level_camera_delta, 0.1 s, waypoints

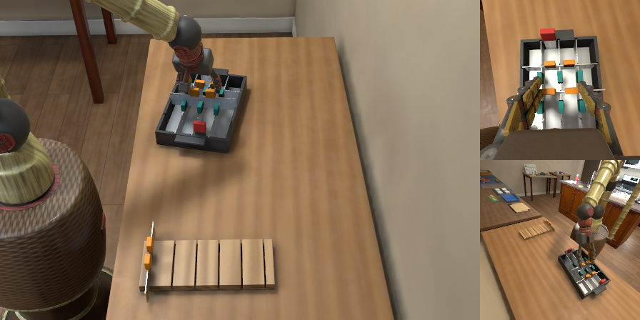R -108 1017 1269, 8 89 45, 98 0 -19, 70. Camera 1121, 0 72 70, 100 1 0

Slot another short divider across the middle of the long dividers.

R500520500500501501487
